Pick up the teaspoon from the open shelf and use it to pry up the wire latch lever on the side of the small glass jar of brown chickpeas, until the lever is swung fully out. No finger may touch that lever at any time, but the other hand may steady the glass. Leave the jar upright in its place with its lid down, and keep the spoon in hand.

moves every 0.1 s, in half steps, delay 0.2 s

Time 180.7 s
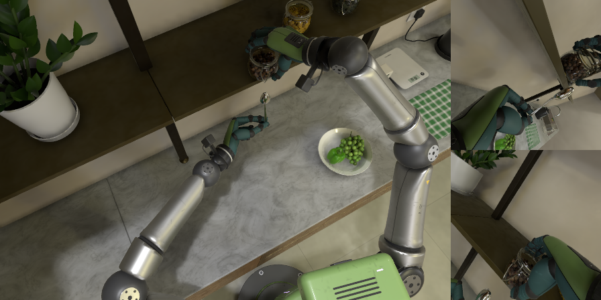C565 R517651382462589525434455560080t515499624i521594626m504593625r488595621l472591609e609677332 L518691362596499528527477407000t515460624i523449626m506448623r490457556l478458551e438682252

Rt500490499i500507500m500512500l500512494
Ri500506499r500507500l500508496
Ri500505499r500505500l500506497 Lt504466482i496517491
Rl499504498
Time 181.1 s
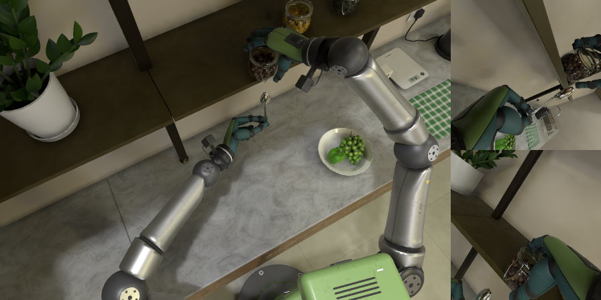C565 R517651382462589526434455560096t515490623i521602625m504604626r488603622l473599605e609677332 L518691362596499528527477407000t515460624i523449626m506448623r490457556l478458551e438682252

hold
Rl500501499
hold
hold
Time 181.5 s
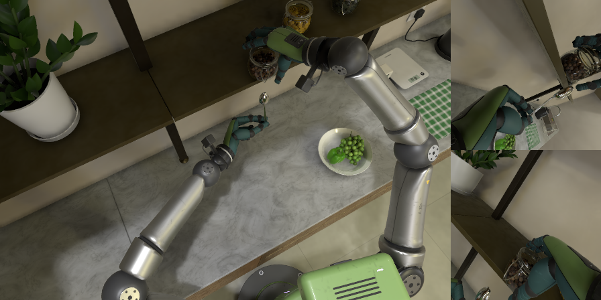C565 R517651382462589526434455560096t515488623i521605624m504606625r488607622l472604603e609677332 L518691362596499528527477407000t515460624i523448625m506448623r490457556l478458551e438682252

hold
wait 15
Li496517492
hold
hold
